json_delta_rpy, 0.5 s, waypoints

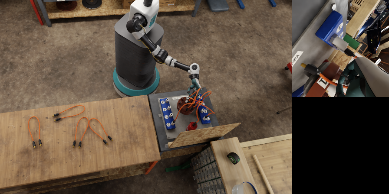R 674 -334 964, -6 -98 -20, 99 -3 -16, 0, tips 17 36 108, 19 51 109, 7 44 69, -10 40 61, -21 39 55. Base. Camera 687 -1216 2387, -18 42 -89, 83 55 10

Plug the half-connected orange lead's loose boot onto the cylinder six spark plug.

{"arm": {"position": {"x": 0.0, "y": 0.1, "z": 21.7}, "thumb": {"thumb_x": 2.0, "thumb_y": 13.9, "thumb_z": -8.0}, "index": {"index_x": 3.0, "index_y": -12.8, "index_z": -9.0}, "middle": {"middle_x": 0.1, "middle_y": 0.1, "middle_z": -4.9}, "ring": {"ring_x": 0.1, "ring_y": 1.1, "ring_z": -3.7}, "little": {"little_x": -0.1, "little_y": 1.0, "little_z": -3.1}}, "base": {"forward": 0.3, "left": 0.0, "turn_left": 0.0}}
